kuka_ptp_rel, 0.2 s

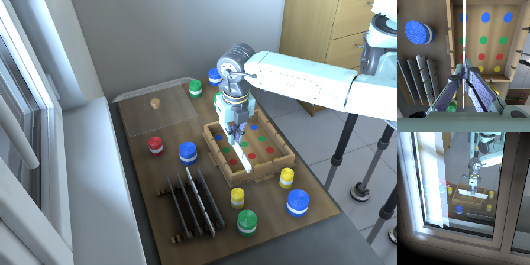R joints -57 109 85 113 70 84 36, 668 -30 124, 1 -4 -100, -100 5 -1, 3. Torso joints 618. Base. Camera 950 540 781, -22 -68 -70, -93 37 -7

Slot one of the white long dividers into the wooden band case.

PTP_REL {A1 -1.98, A2 -1.82, A3 -3.67, A4 7.41, A5 0.01, A6 0.91, A7 -6.16}
GRIP(0.1)
